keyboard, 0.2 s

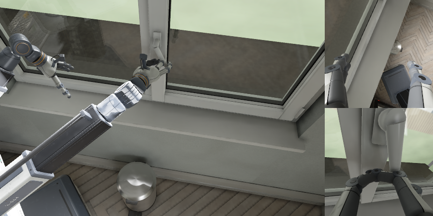R -5 716 673, 38 31 87, 92 -25 -30, 0, tips 0 3 137, 12 -22 102, -12 37 150. L -394 865 693, 41 91 6, 16 -1 -99, 126, tips 0 75 145, 12 -74 147, -12 -74 147. Camera 1944, 1 84 54, 100 -1 0

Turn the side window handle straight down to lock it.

R> a16 r3 w3 i1 j8 index 0 2 0
